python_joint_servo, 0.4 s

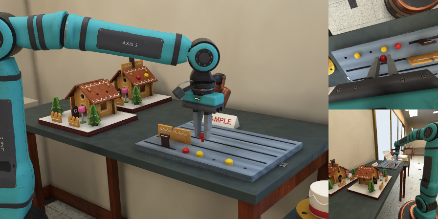R joints 36 -3 106 1 79 -50, 511 -326 81, -1 3 -100, -23 97 3, 21. Camera -232 -1210 474, 55 79 -27, 81 -58 -4
arm.servo_j([0.635, -0.054, 1.841, 0.020, 1.377, -0.871])
arm.gripper.move(0.021)

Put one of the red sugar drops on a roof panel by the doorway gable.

arm.servo_j([0.515, -0.128, 1.849, 0.115, 1.529, -0.756])
arm.gripper.move(0.020)
